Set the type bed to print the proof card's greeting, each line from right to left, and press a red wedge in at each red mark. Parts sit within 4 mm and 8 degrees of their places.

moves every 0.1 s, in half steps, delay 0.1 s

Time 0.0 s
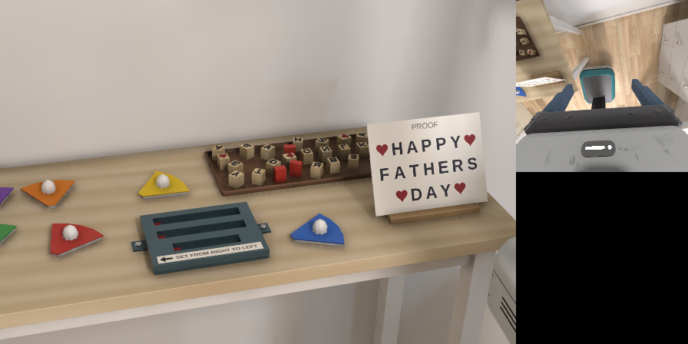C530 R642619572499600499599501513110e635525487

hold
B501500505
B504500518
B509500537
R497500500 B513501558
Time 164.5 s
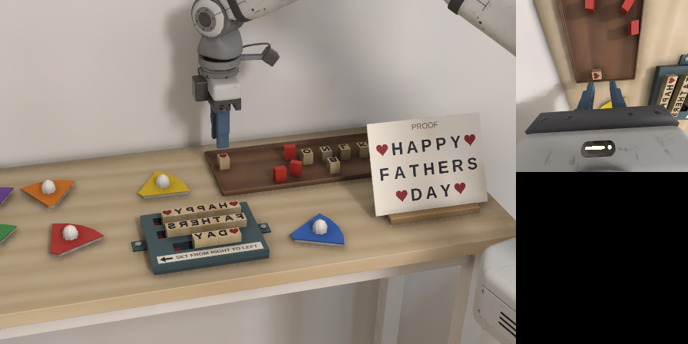C530 R484676574500600499526499403028e553577526

hold
hold
R499500498
hold
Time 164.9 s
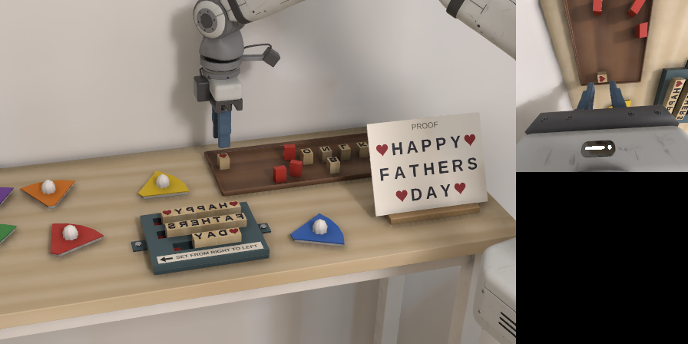C530 R484676575500600500526500403028e553578526

hold
R500506500
R499514498
R499526498
R501534497
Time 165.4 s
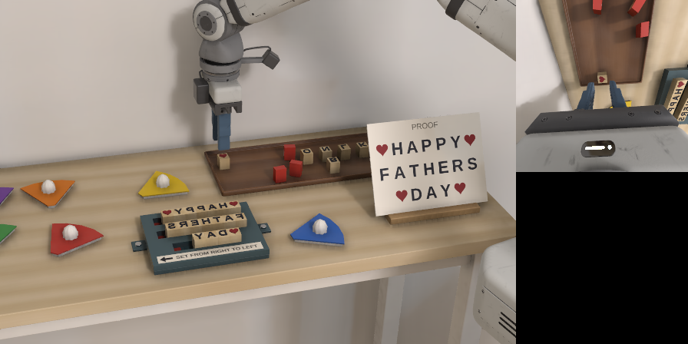C530 R484679575500600500526500403028e552579527

R500534500
R500528500
R500516500
hold
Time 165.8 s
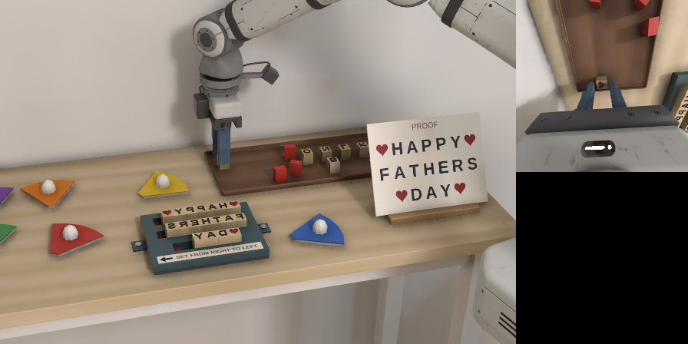C530 R484685575500600500526500403028e551582527

hold
hold
R500500500
R500500500500498500472
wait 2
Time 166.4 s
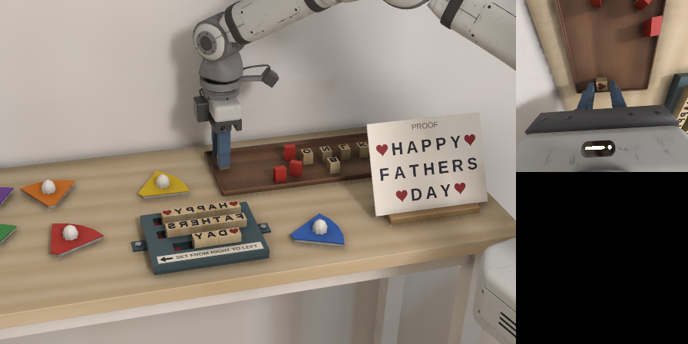C530 R484685575500600500527500404025e551583527

hold
hold
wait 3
R502484499
R502468499
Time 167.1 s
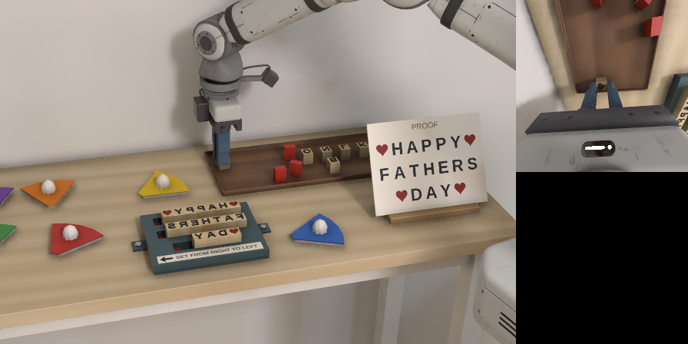C530 R484684575500600500527500404019e551582527

R500450496
R499444489
R493456465
R489478436502502499500
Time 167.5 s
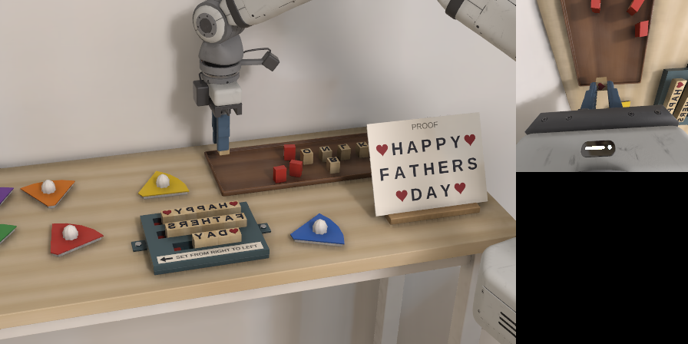C530 R484675573500600500526500404019e553575524

R483494405504502500500
R479498385505500502500
R476498375505500502500
R476500371508502503500
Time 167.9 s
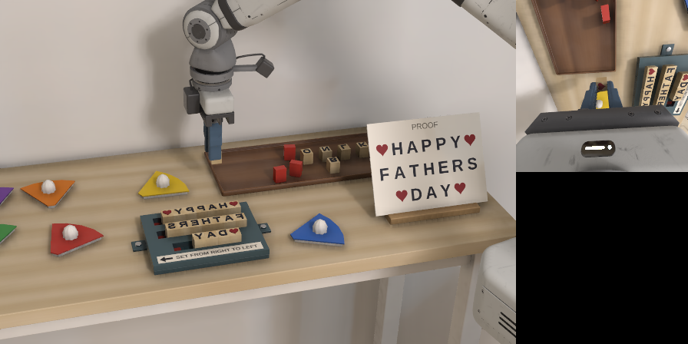C530 R480673552499600503526503403019e551566511

R476500371508502503500
R477498372506502503500
R479502380505502502500
R481506393505500502500
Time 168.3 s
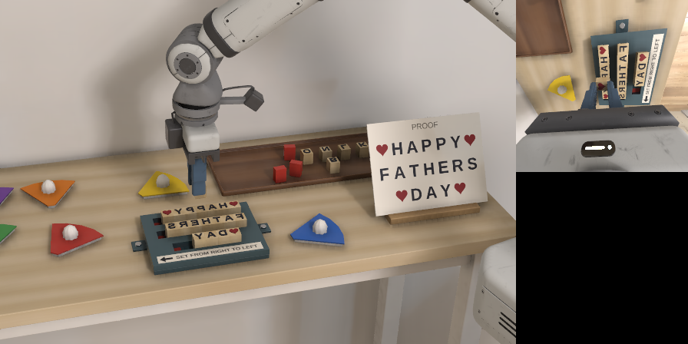C530 R474673524498600509524510403019e549562495

R485512422504500500500
R491516453
R496512479
R499504494498500501500
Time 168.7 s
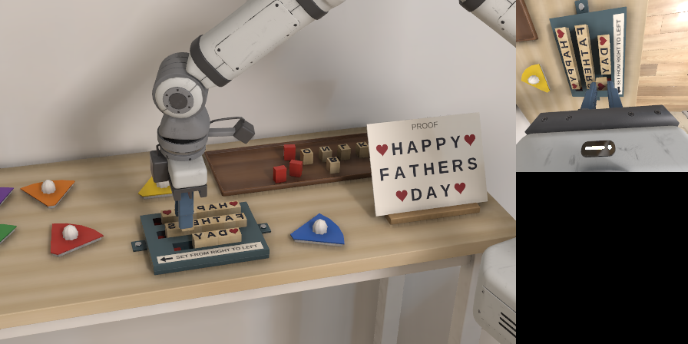C530 R471676509498599512524513404019e547563488

hold
hold
R500514500
R500526500
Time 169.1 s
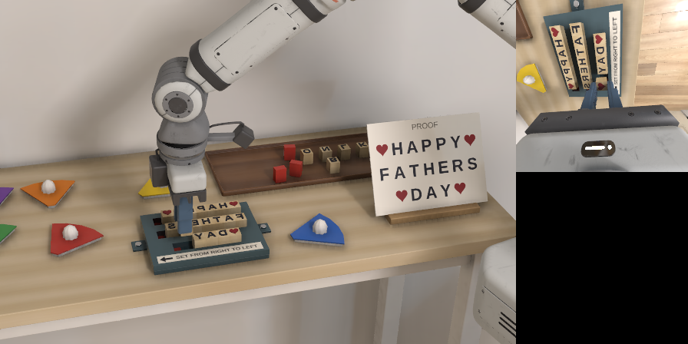C530 R471676509497599512524512404019e547563489

R500528500
R500522500
R500514500
R500506500
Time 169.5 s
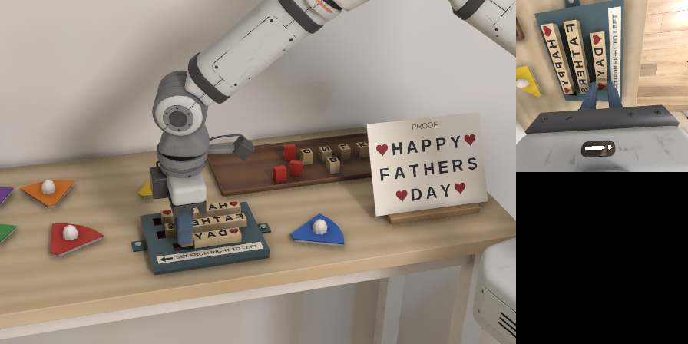C530 R471682509497599512524512404019e545566489

R501502497
R502500495497500499500
R504504498492500497500
R506508499485500497500
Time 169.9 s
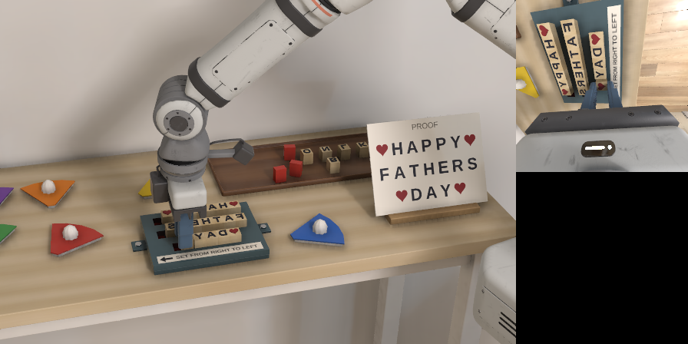C530 R471683509498600509524510403019e545566490

R505512502485500497500
R504512503487500497500
hold
R501502502497500499500
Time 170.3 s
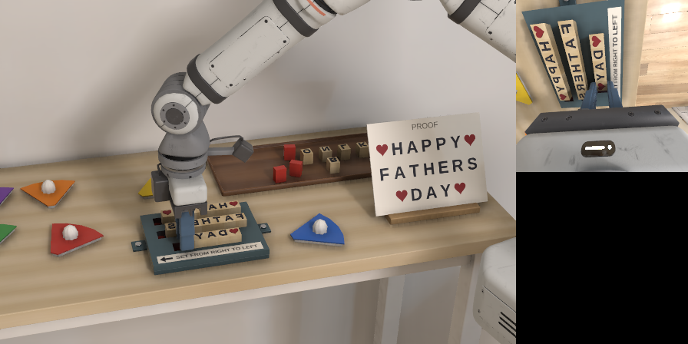C530 R472684509499600500524500403019e544568493

hold
hold
R500500500
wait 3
R500500500500500500510
R500500500500500500509
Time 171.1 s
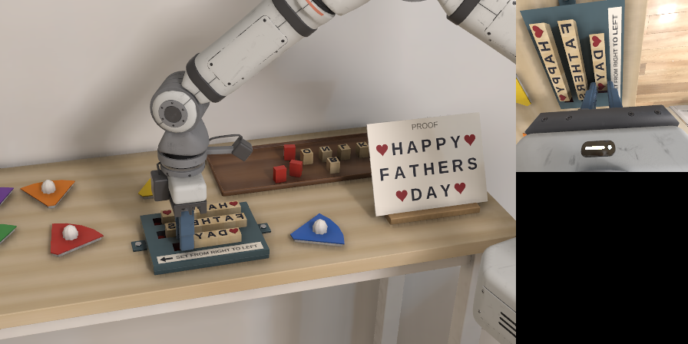C530 R472684509500600500524500403019e544568493

hold
hold
hold
hold
R502486499
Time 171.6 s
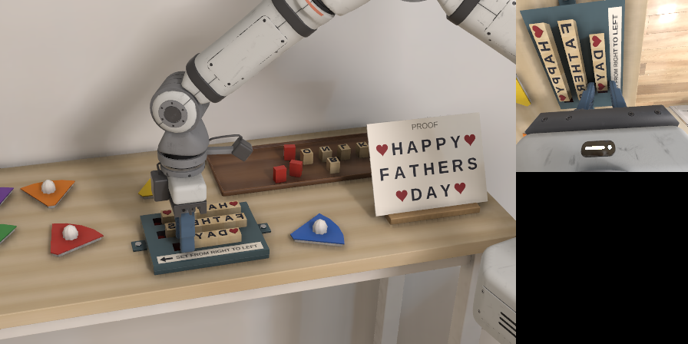C530 R472685509500600500524500403028e544568493

R503472501
R506456508500496500500
R512448519500490500500
R525458543500478500500
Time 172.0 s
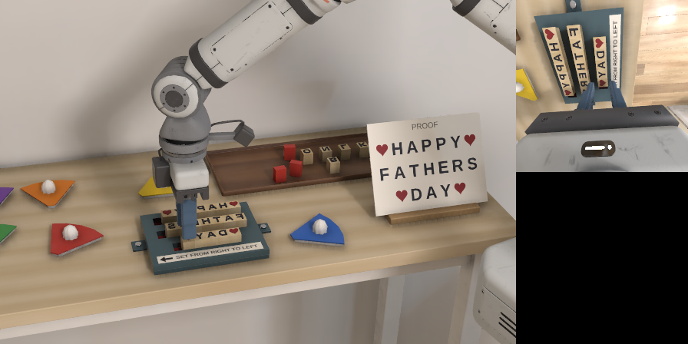C530 R473676511500600500528500404028e548563493

R540480569502462499500
R552494592502450499500
R560498604499442498500
R566500610499438498500
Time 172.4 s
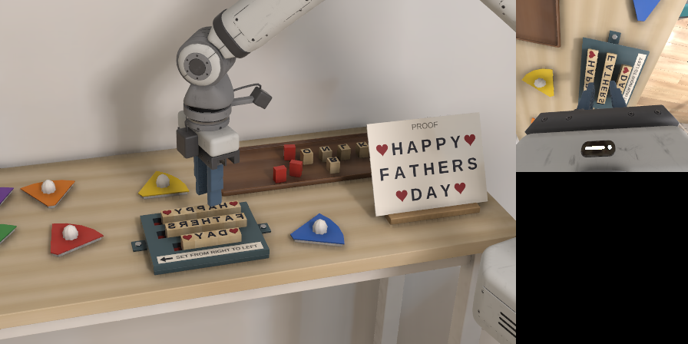C530 R484673529500600500559500419028e554559502

R566500610502438499500
R564498611502438499500
R566498610500438500500
R564500611500438500500
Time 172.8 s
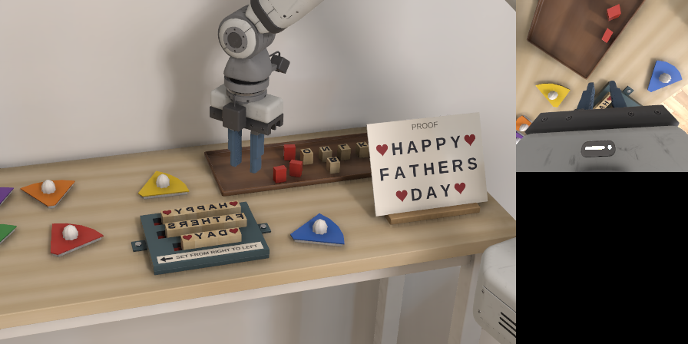C530 R500673556499600500591500460028e561557515

R563500609502438499500
R560502602501440497500
R554506591501448497500
R538512566502462499500
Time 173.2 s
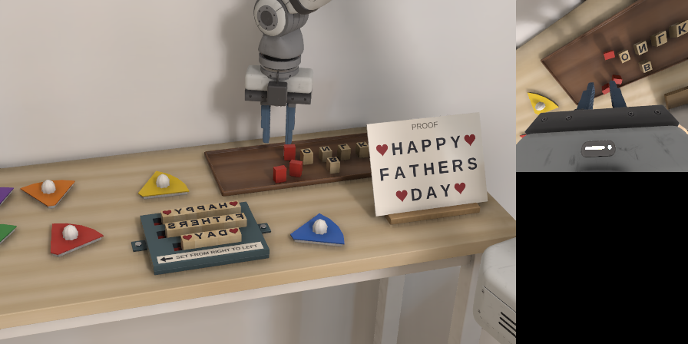C530 R511674576500600500600500496028e568559526

R525516539502476499500
R509512518
R503504505
R500500500500500500500
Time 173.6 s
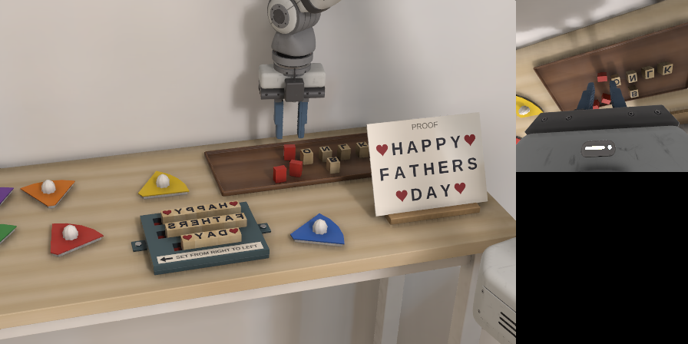C530 R515676581500600500600500507028e569561529

hold
hold
R502504499
R502510499
R500518500
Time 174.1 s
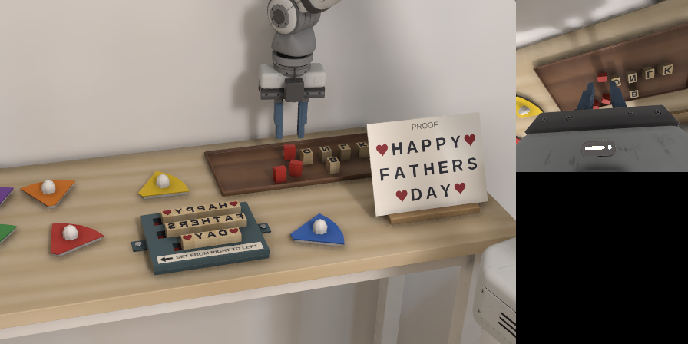C530 R515677581500600500600500507028e568562530

R500526500
R502524499
R502520499
hold
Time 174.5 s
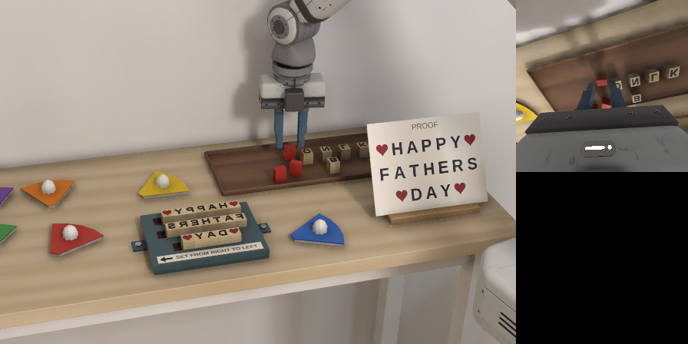C530 R515682581500600500600500507028e567564531

R500504500
hold
hold
R500498500500500500472
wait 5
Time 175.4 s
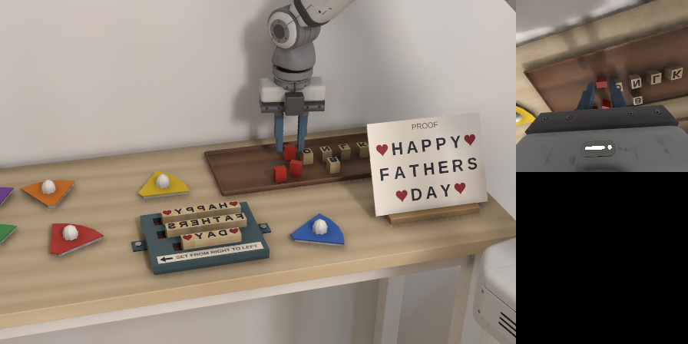C530 R515683581500600500600500507028e567565531

hold
hold
hold
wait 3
R500486500
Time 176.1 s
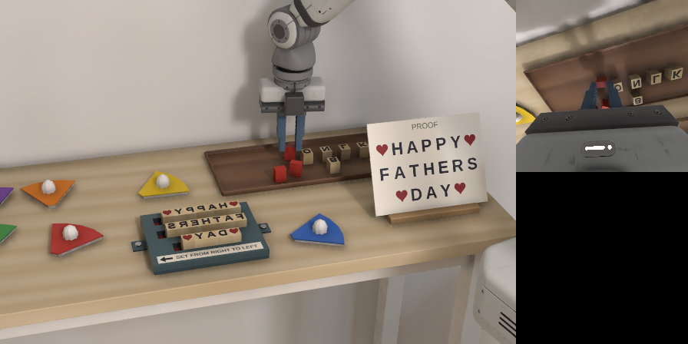C530 R515683581500600500600500507019e567565531

R499470498
R498452496
R495442494500504500500
R479454477500516500500
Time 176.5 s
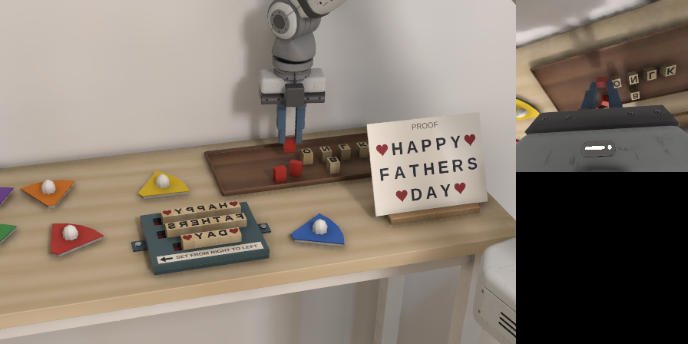C530 R515675581500600500600500506019e569560528

R460476458500530500500
R436492434500546500500
R419498418501556502500
R411500411504562503500
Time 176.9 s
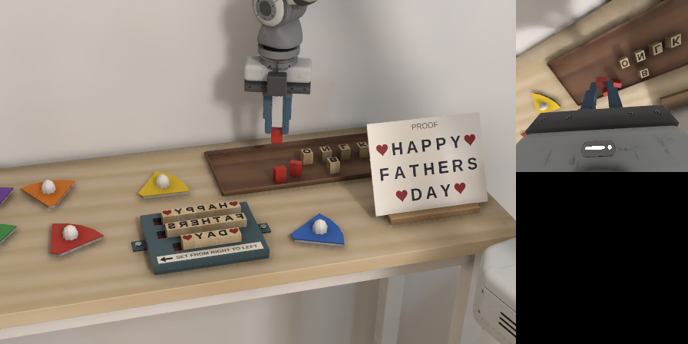C530 R502670567500600501597500474019e564559521

R410500409505566504500
R409500407505566506500
R409498407505566506500
R410500409505566506500
